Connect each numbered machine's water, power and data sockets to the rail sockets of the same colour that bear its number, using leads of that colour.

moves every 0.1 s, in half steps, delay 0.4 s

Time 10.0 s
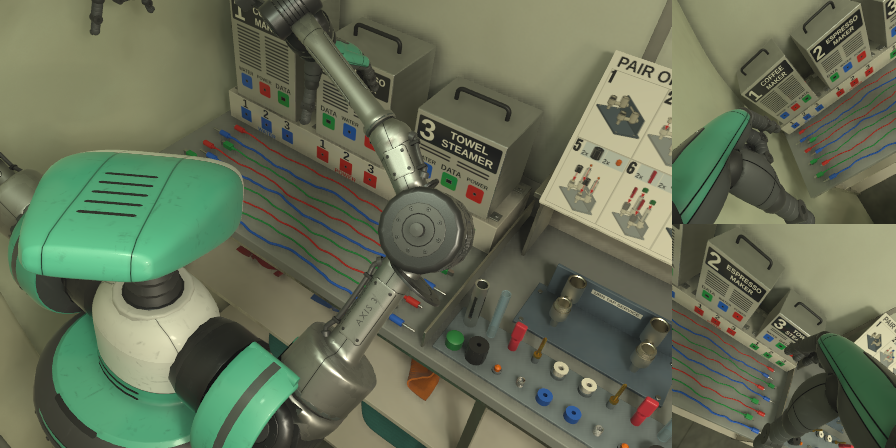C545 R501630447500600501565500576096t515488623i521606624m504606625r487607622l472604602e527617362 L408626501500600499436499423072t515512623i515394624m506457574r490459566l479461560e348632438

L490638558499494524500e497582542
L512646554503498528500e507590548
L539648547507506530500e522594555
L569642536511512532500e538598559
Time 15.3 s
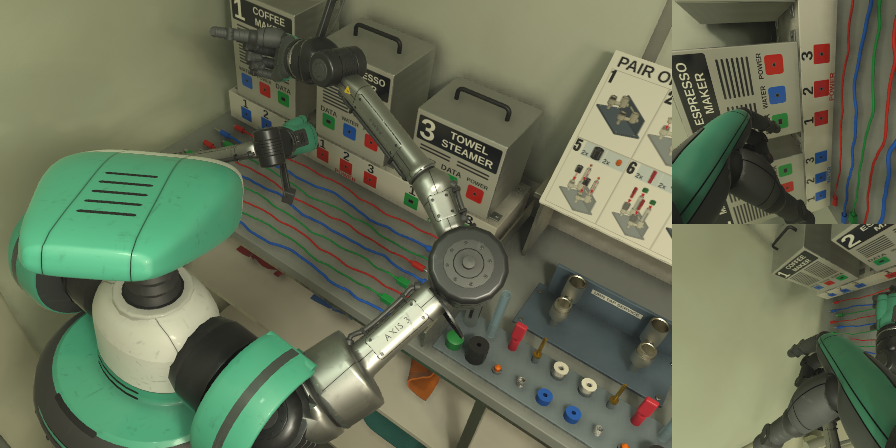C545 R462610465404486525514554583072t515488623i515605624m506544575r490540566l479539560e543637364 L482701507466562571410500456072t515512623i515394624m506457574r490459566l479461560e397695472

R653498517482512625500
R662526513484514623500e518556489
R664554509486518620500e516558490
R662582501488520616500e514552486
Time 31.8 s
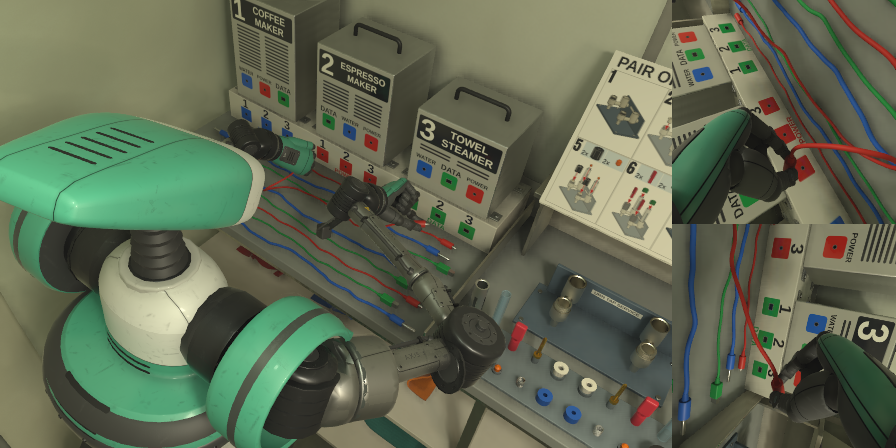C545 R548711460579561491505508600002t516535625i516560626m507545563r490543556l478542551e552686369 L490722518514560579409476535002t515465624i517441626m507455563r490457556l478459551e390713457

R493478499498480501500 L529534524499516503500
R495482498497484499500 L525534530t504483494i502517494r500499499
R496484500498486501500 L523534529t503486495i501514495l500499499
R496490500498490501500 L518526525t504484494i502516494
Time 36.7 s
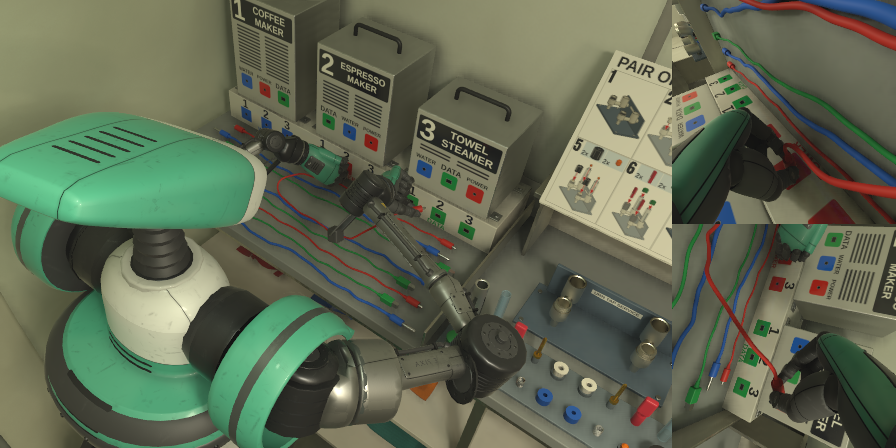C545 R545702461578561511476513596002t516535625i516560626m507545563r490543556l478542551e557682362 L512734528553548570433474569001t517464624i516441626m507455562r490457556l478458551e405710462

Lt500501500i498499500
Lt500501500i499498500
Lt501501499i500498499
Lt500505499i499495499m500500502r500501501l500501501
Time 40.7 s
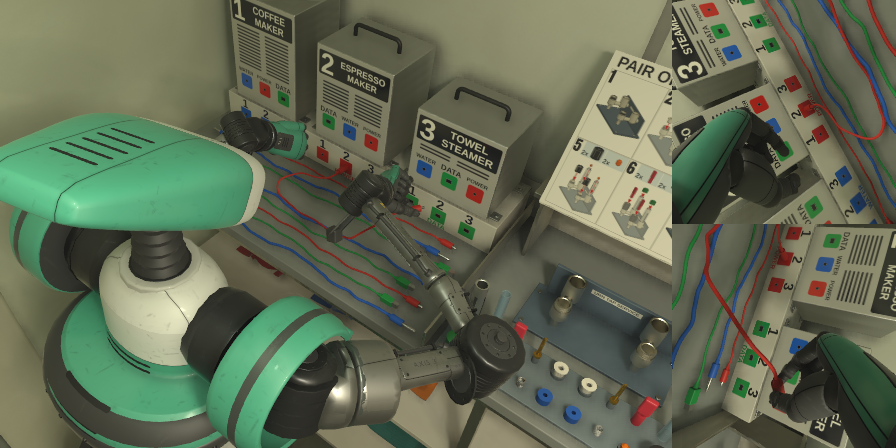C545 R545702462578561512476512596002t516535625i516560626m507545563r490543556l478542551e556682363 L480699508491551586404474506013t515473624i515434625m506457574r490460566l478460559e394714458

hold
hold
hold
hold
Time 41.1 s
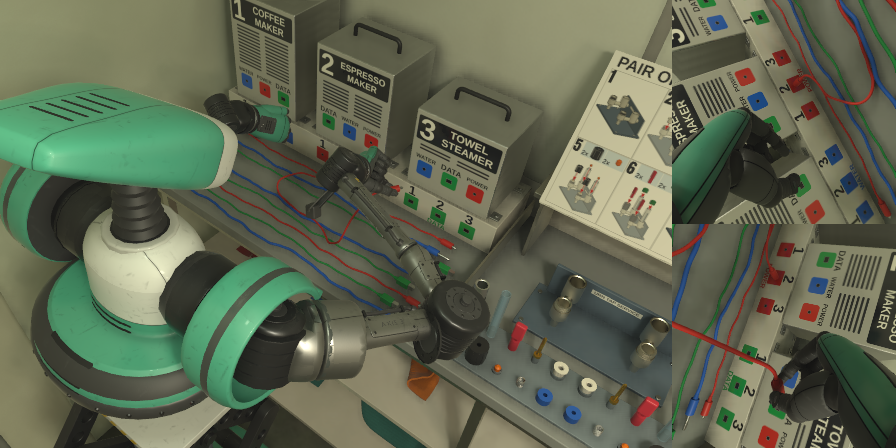C545 R535702478579561511476514596002t516535625i516560626m507545563r490543556l478542551e548682376 L470701524492552585403475506013t515473624i515434625m506457574r490460566l478460559e386714471

hold
hold
hold
hold
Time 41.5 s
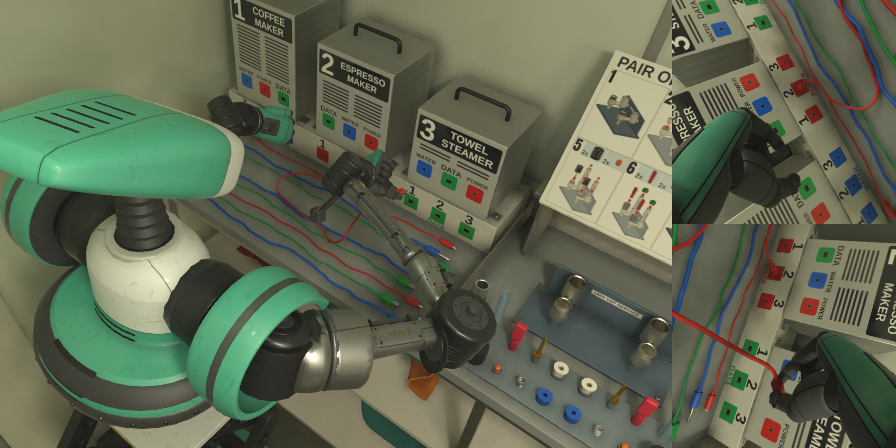C545 R537702474578561512476512596002t516535625i516560626m507545563r490543556l478542551e548682376 L472699520491551586404474506013t515473624i515434625m506457574r490460566l478460559e386714471

hold
hold
R486492504500494500500
R472482506497488499500
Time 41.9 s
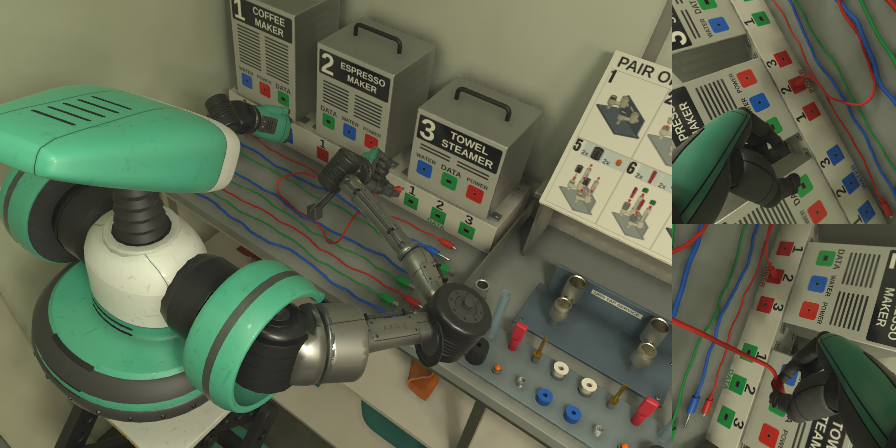C545 R536702475578561511476513596002t516535625i516560626m507545563r490543556l478542551e548682376 L471699522492551585404474506013t515473624i515434625m506457574r490460566l478460559e386714472

R451472514497480499500
R439470524496472500500
R438484547496466500500
R446504568494462501500t501512496
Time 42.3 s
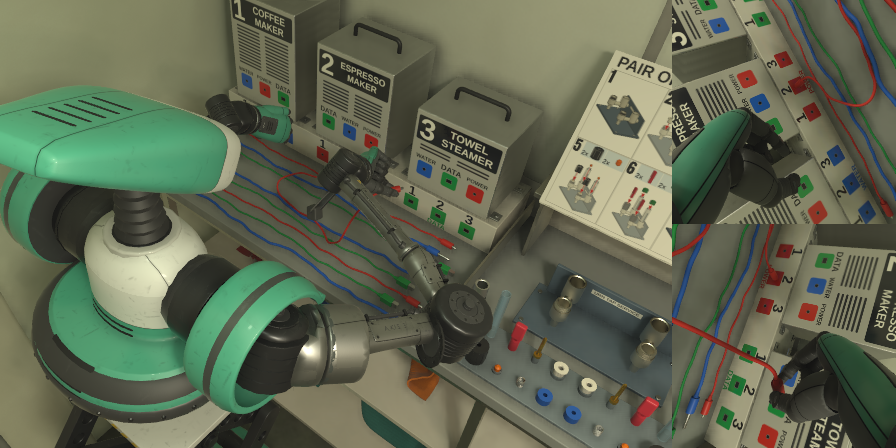C545 R535701476578561513474513596002t516535625i516560626m507545563r490543556l478542551e548681376 L471700522492551585404474506013t515473624i515434625m506457574r490460566l478460559e386714472

R454522581494462501500t501514495i502486495
R461526587496464500500t501516494i502484494
R475528583497466499500t502517494i503482494
R488526574498468501500t502519493i503481493
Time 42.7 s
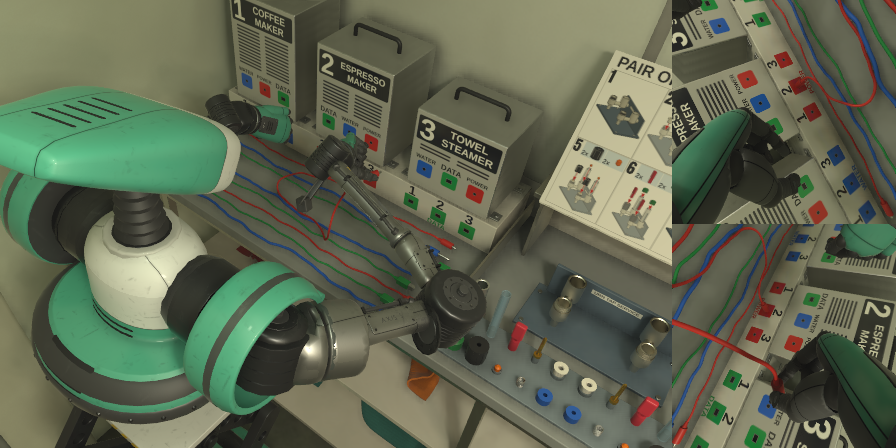C545 R523697483574562527455516588002t516535625i516560626m507545563r490543556l478542551e546680382 L471699521492551585404474506013t515473624i515434625m506457574r490460566l478460559e386714472

R508522558498474501500t502521492i503479492
R522520547498480501500e493492514
R529518539498486501500
R530516535500492500500
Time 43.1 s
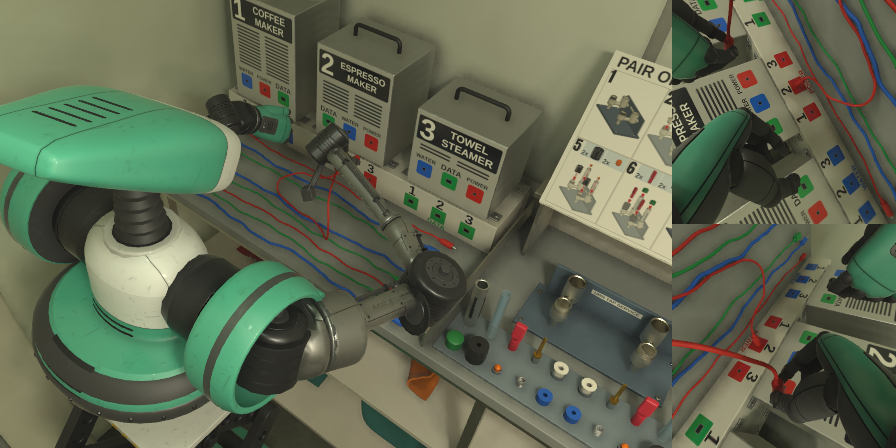C545 R516703501566563541435520573002t515536625i516560626m507545563r490543556l478542551e540680392 L471700521491551585404474506013t515473624i515434625m506457574r490460566l478460559e386714472

R524510527500496500500
R517508517t502518494i503482494
R506502508t502512496i502487496
Rt502511497i502489497
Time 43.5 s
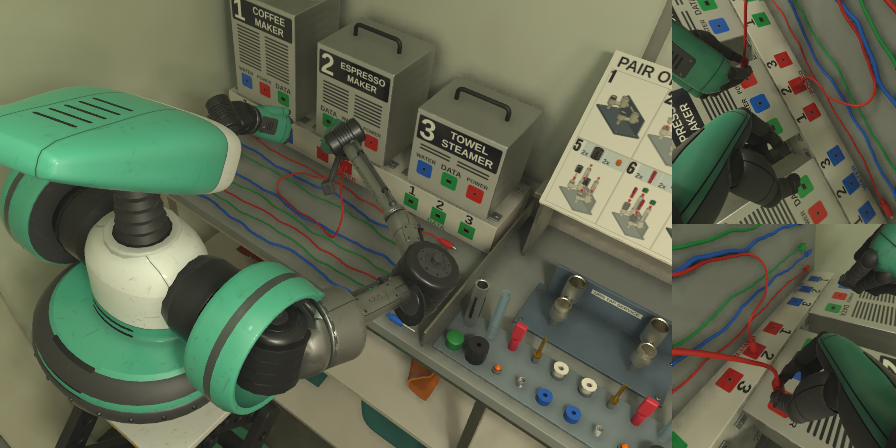C545 R519707511560564548426521564002t515536624i515560626m507545563r490543556l478542551e538679396 L471700521491551585404474506013t515473624i515434625m506457574r490460566l478460559e386714472

R500500500
hold
hold
R503498507503498501500
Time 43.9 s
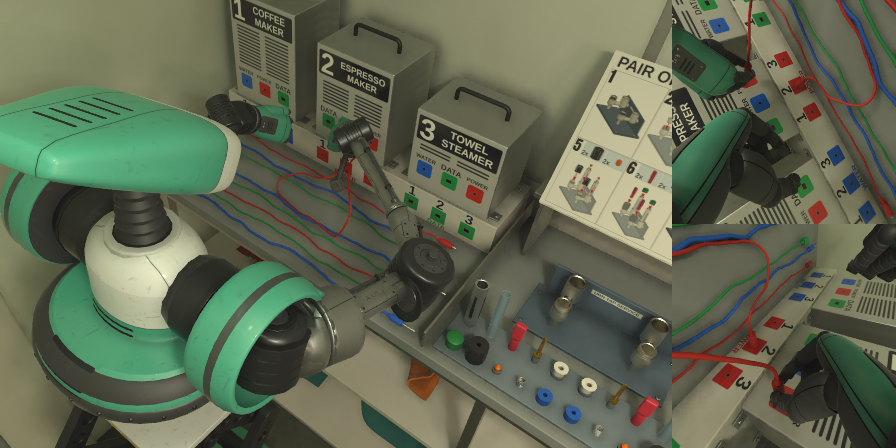C545 R522708514559564549425521563002t515536625i515560626m507545563r490543556l478542551e536679398 L471699521492551585404474506013t515473624i515434625m506457574r490460566l478460559e386714472

R506496513
R508496516
R508496516
R509496515501500502500
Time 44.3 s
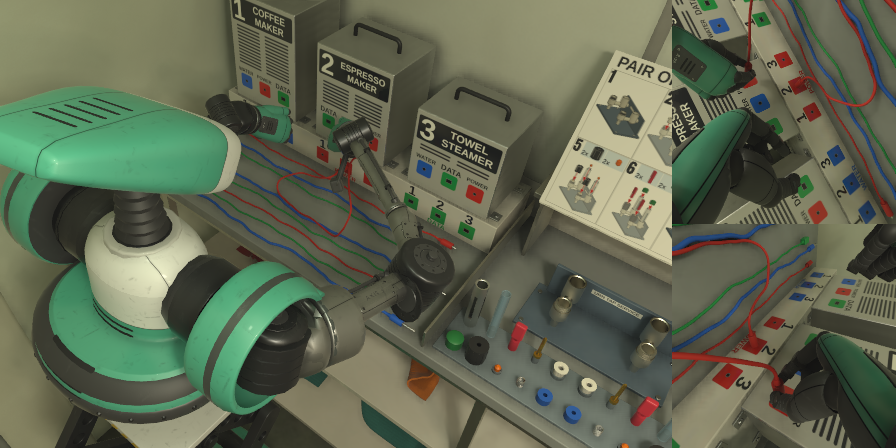C545 R522709514559564549425521563002t515535625i516560627m507545563r490543556l478542551e536679398 L471699521492551585404474506013t515473624i515434625m506457574r490460566l478460559e386714472

R508496512
R509498509
R509500509501500497500
R508502507507498492500t501513496i502486495
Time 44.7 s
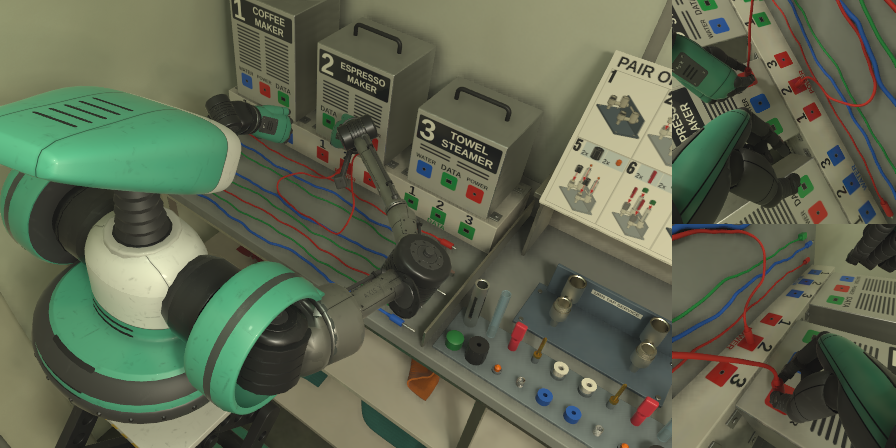C545 R524708518559564550425520563002t515535625i516560627m507545563r490543556l478542551e535679399 L471700521492551585404474506013t515473624i515434625m506457574r490460566l478460559e386714472

R508506503517496485500t500514495i502485494
R506508499524494480500t499516494i502483494
R505508497527494478500t500518493i503482493
R504508498526494479500t500520493i504480493
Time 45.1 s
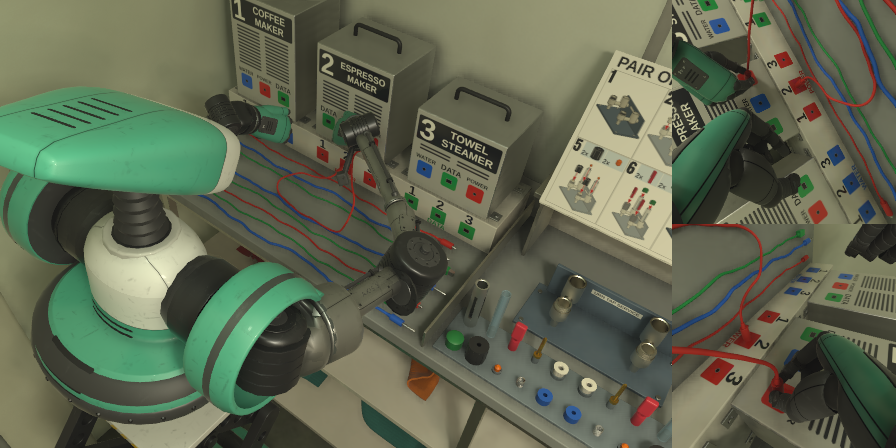C545 R525707519559563551425520563002t517536625i516560627m507545563r490543556l478542551e534678401 L471699521492551585404474506013t515473624i515434625m506457574r490460566l478460559e386714472

R504506498523494483500i504479492
R502502499515496489500
hold
hold
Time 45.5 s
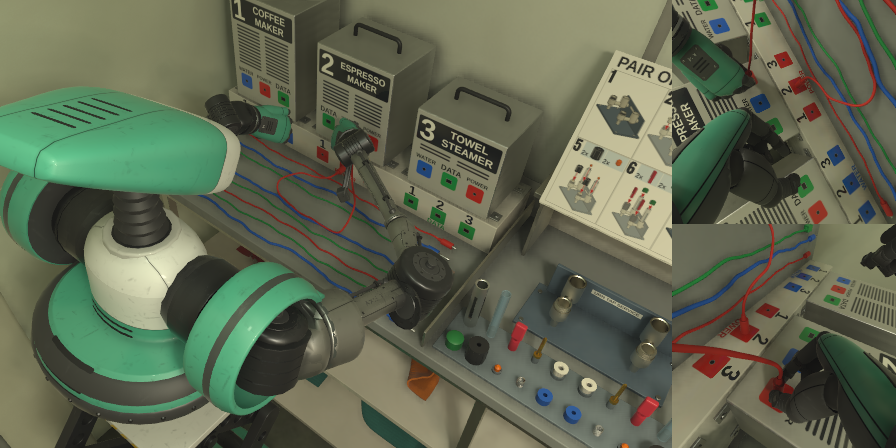C545 R525708519563546562425519563001t517536624i516560626m507545563r490543556l478542551e536683396 L471699521492551585404474506013t515473624i515434625m506457574r490460566l478460559e386714472

hold
R507494506490500507500t501528488i502471486
R511488508482500513500t501530487i502469485
R514488511485500511500t502530486
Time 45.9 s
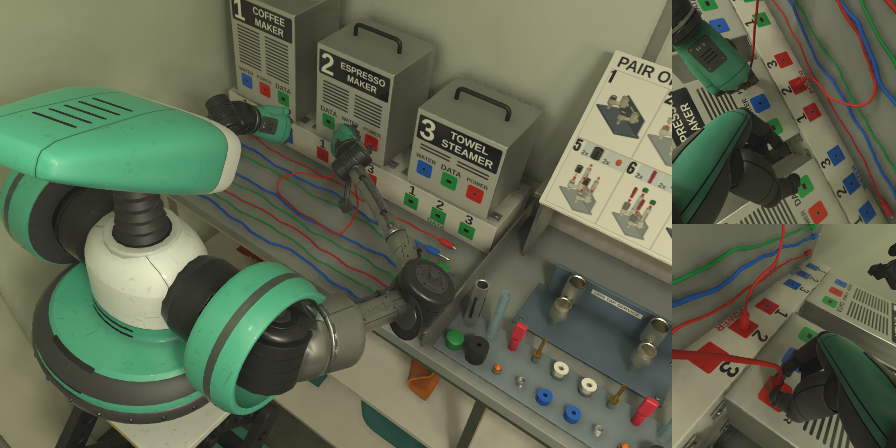C545 R525708519565537567424519563001t517536625i519560627m507545563r490543556l478542551e537686393 L471699521492551585404474506013t515473624i515434625m506457574r490460566l478460559e386714472

R520492515494498505500
R526498517498496501500
R528498518500496500500
R523500516i506468485
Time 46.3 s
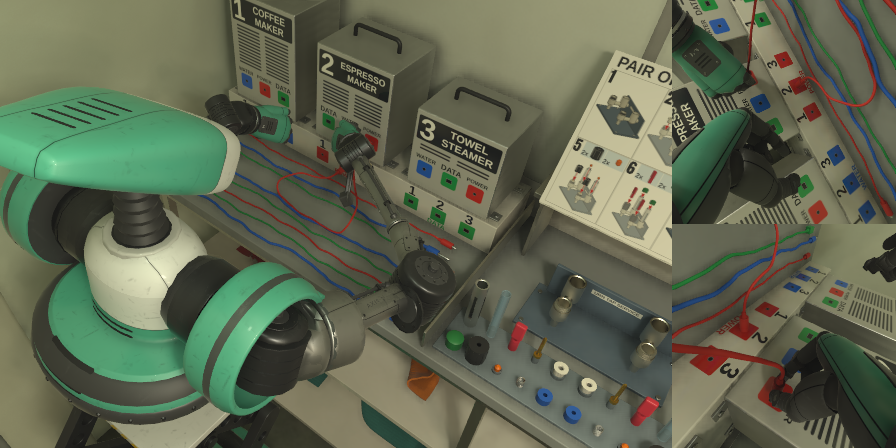C545 R525708519562546564423520561001t517537625i516560626m507545563r490543556l478542551e537683395 L471699521492551585404474506013t515473624i515434625m506457574r490460566l478460559e386714472

hold
hold
hold
R505500502
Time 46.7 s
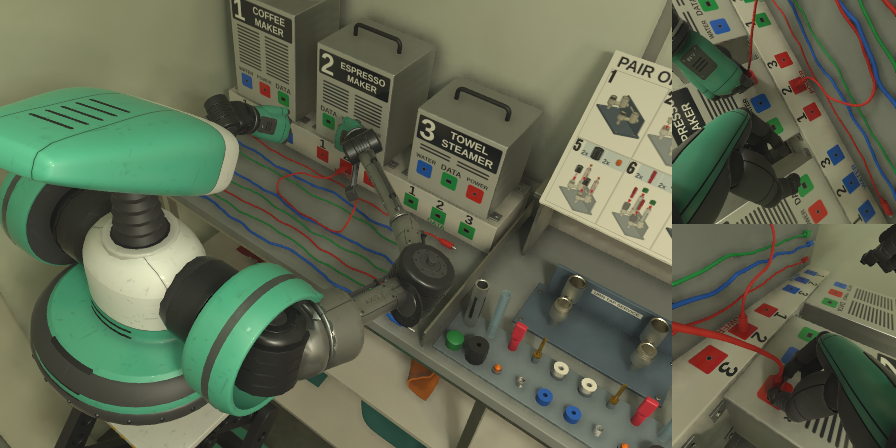C545 R526707521559548565421519558000t520537624i516560626m507545563r490543556l478542551e537681396 L471699521492551586404474506013t515473624i515434625m506457574r490460566l478460559e386714472

R492500493
R490500494
hold
Rt500526489i506471487
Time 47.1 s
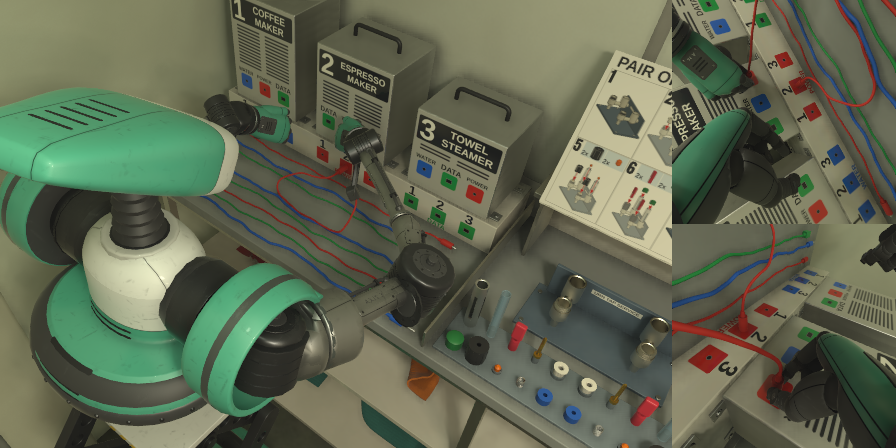C545 R526707521559548565421519558000t521538624i515560626m507545563r490543556l478542551e537680396 L471699521492551586404474506013t515473624i515434625m506457574r490460566l478460559e386714472

Rt500528487i506469485
Rt501522491i505475490
Rt500508498i501491498
Rt500499500i500501500
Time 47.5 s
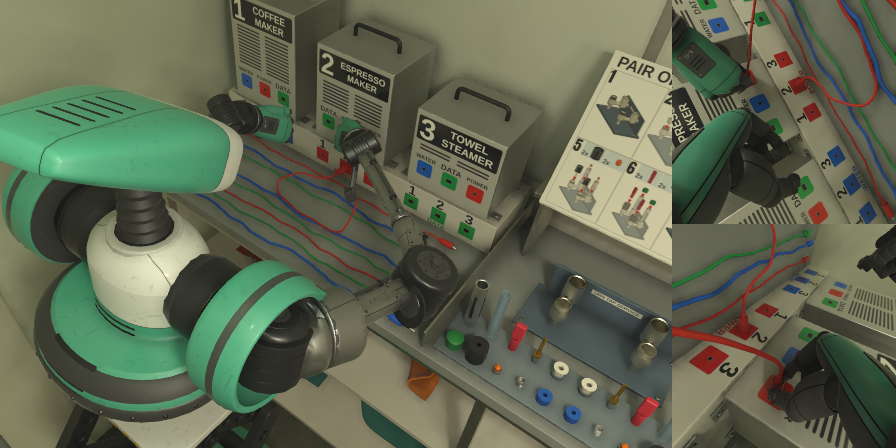C545 R526708520560548564421519559000t519537624i515560626m507545563r490543556l478542551e538681396 L472700522491551585404474506013t515473624i515434625m506457574r490460566l478460559e386714472

Ri500501500
Rt500499499i500502499
Rt500499499i500502499
Rt499496499i499505499m500500502r500499501l500499501
Rt498492500i500505500m500500504r500500503
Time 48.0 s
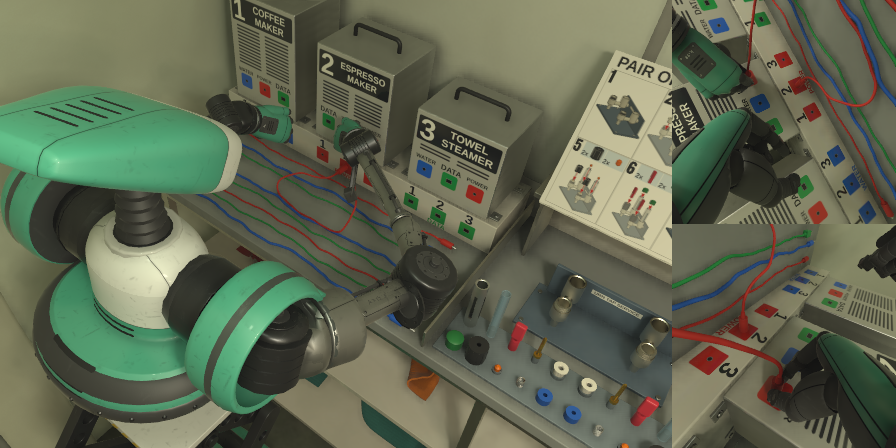C545 R526708520560548565421519559003t519536625i515561627m507545563r490543556l478542551e538681396 L471700522491551585404474506013t515473624i515434625m506457574r490460566l478460559e386714472

Rt497494500i500503500m500500505r500499504l501498505
Rm500497505r500497504l501499503
R499498498m500498505r500498505l501499506
R496496497i500499500m500499504r500499505
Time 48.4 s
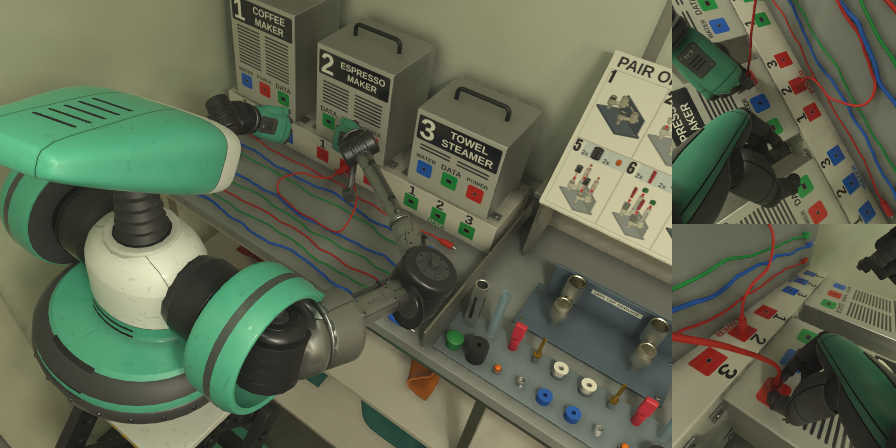C545 R525707520560547565421519559007t519533624i515564626m507545563r490543556l478542551e538681395 L471699521492551585404474506013t515473624i515434625m506457574r490460566l478460559e386714472

R494494492l500499504
R488484484m500500502r500500502
R484474475m499500502r500500501e513488485
R478462466
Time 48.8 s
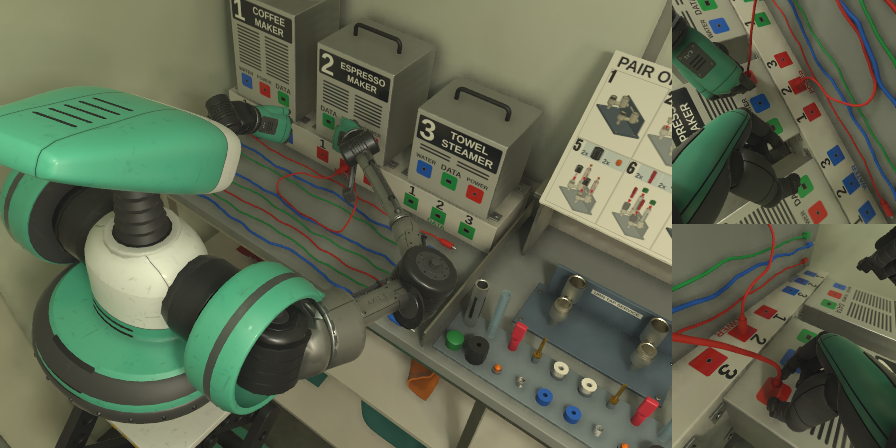C545 R525707520560548565421519559013t516527624i515567626m507542570r490540562l479540556e538681395 L471700521492551585404474506013t515473624i515434625m506457574r490460566l478460559e386714472

R475458456500502500500m500501501
R477460442498508501500m500501501
R487466429498516501500
R503476417496522500500
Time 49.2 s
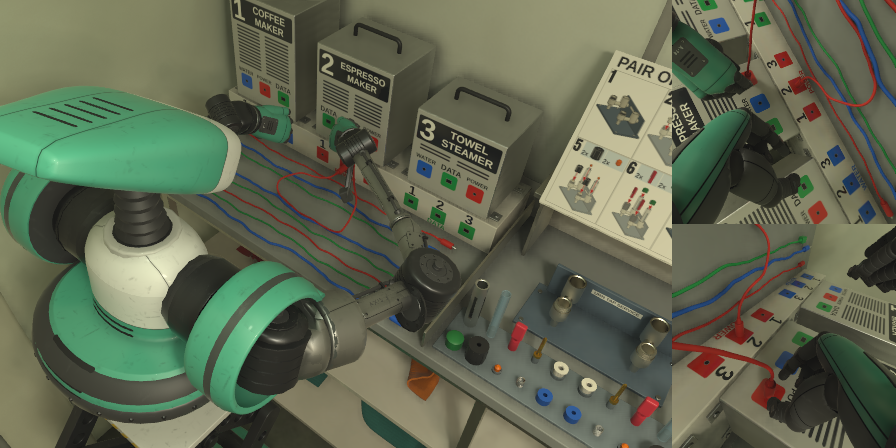C545 R523704517560547565421519558013t516527624i515567626m507542573r490540566l478539560e539681394 L471700521492551585404474506013t515473624i515434625m506457574r490460566l478460559e386714472

R519486409496524500500
R540494411496526500500
R556504416496526500500
R566508420496528500500
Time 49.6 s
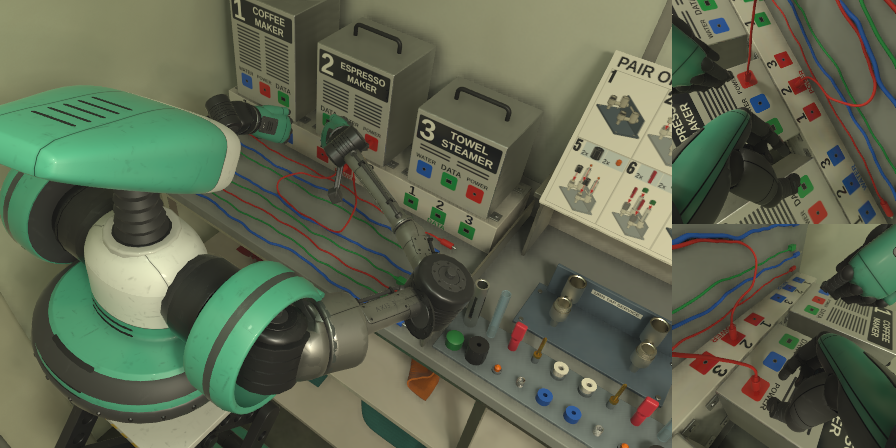C545 R519696505563548561424519562013t516527624i515567626m506543574r490540566l478539560e543679388 L471700521492551585404474506013t515473624i515434625m506457574r490460566l478460559e386714472

R569512421496528500500
R572512422496528500500e517492432
R572510422496528500500e516486431
R572510422496528500500
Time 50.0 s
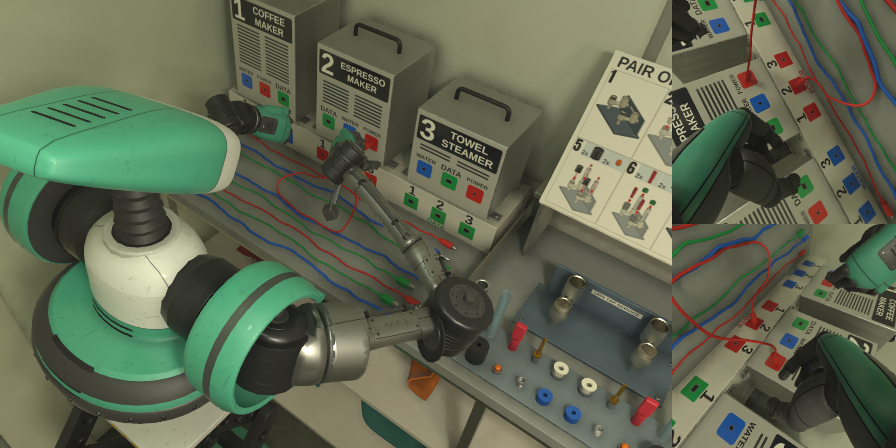C545 R526695487572549549436521574013t516527624i515567626m506543574r490540566l478539560e548679376 L471699521492551585404474506013t515473624i515434625m506457574r490460566l478460559e386714472

R572512422496526502500
R569512426496526502500
R564508430496524500500
R548506447496518500500
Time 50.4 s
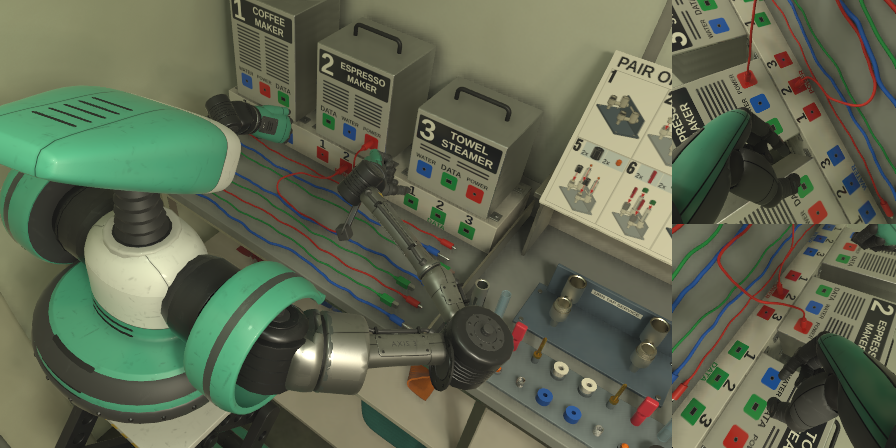C545 R541697470580550533451523584013t516527624i515567626m506543574r490540566l478539560e552678362 L471700521492551585404474506013t515473624i515434625m506457574r490460566l478460559e386714472

R532504465497514499500
R517502483
hold
hold
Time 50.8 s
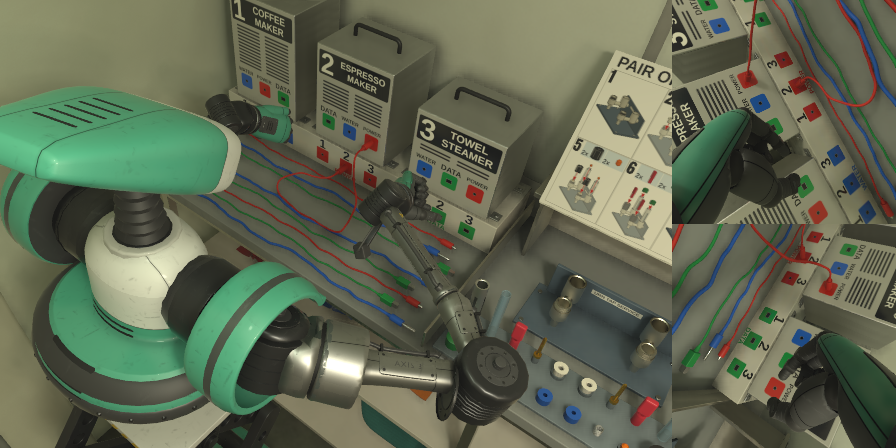C545 R555699454584551517467524591013t516527624i515567626m506543574r490540566l478539560e553676348 L471699521492551585404474506013t515473624i515434625m506457574r490460566l478460559e386714472

hold
hold
B500501500
B499507500
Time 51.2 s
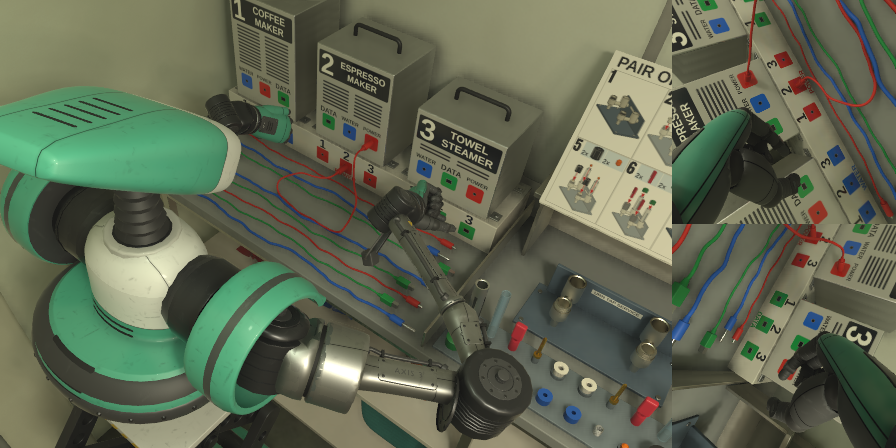C545 R560700449585551511472525593013t516527624i515567626m506543574r490540566l478539560e553675343 L471700521492551585404474506013t515473624i515434625m506457574r490460566l478460559e386714472

B496518500
B493530500
R489496505 B491540500
B490546500
B490546500
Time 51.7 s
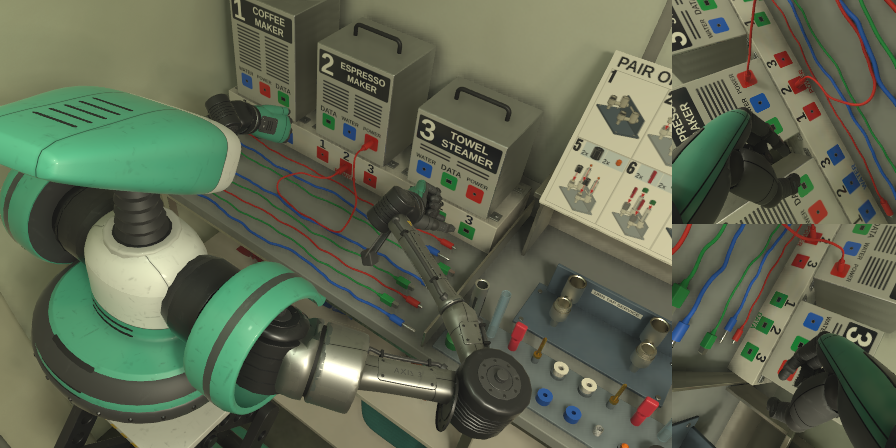C545 R559700450585551511472525593013t516527624i515567626m506543574r490540566l478539560e552675344 L471699522491551586404474506013t515473624i515434625m506457574r490460566l478460559e386714472

B491541500
B493533500
B496522500
hold
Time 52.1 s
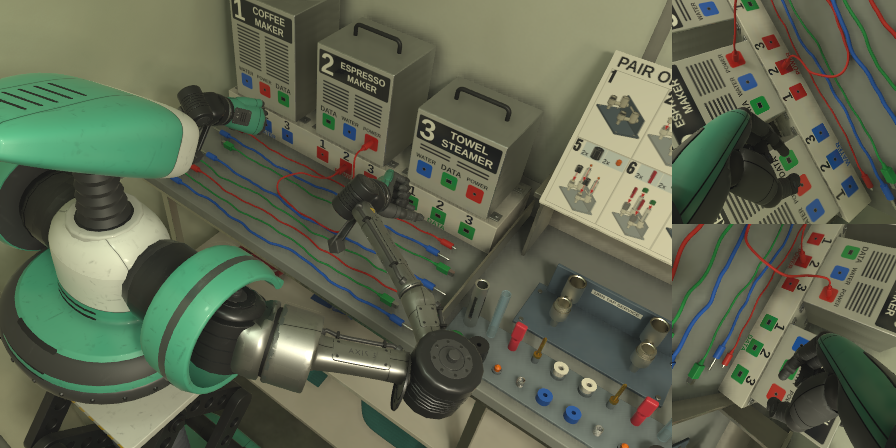C545 R543700458585551511472526593013t516527624i515567626m506543574r490540566l478539560e538675351 L454699530492551585404474506013t515473624i515434625m506457574r490460566l478460559e372714479

hold
hold
hold
hold
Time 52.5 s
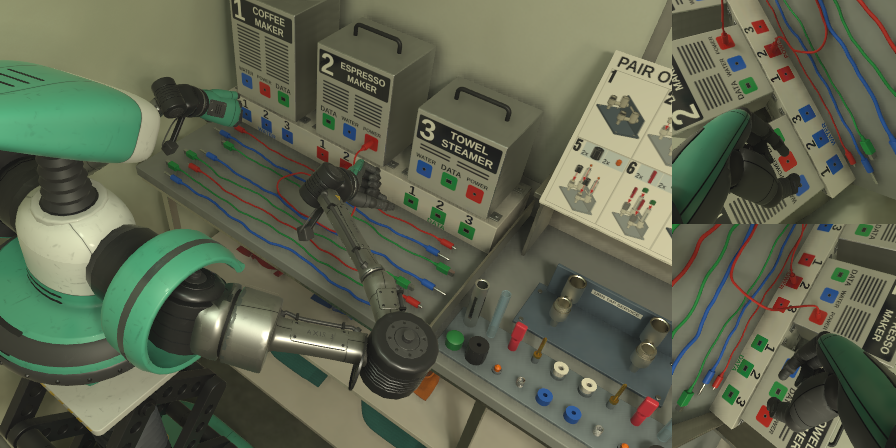C545 R531699464586551511473526593013t516527624i515567626m506543574r490540566l478539560e525675357 L442700536492552585403475506013t515473624i515434625m506457574r490460566l478460559e359714485

hold
hold
hold
hold
